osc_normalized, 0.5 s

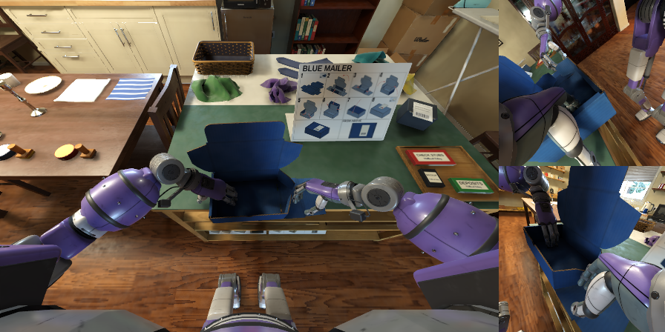R 288 -174 47, -22 30 -93, 81 59 0, 33, tips 15 23 125, 21 71 125, 4 71 125, -12 72 122. L 311 114 19, 2 5 -100, 2 100 5, 96, tips 15 12 123, 21 -106 124, 4 -104 125, -12 -107 121. Base. Head 0 57. Camera 101 0 577, 54 0 -84, 0 -100 0

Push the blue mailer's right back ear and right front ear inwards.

[0.002, -0.009, 0.002, 0.000, 0.000, 0.000, 0.30, 0.000, 0.000, 0.000, 0.000, 0.000, 0.000, 0.000, 0.000, 0.000, 0.000, 0.000, 0.000, 0.000, 0.000, 0.000, 0.000, 0.000, 0.000, -1.00, 0.000, 0.000, 0.000, 0.000, 0.000, 0.000, 0.001, -0.059, -0.010, 0.000, 0.000, 0.000, 0.000, 0.000, 0.000, 0.000, 0.000]
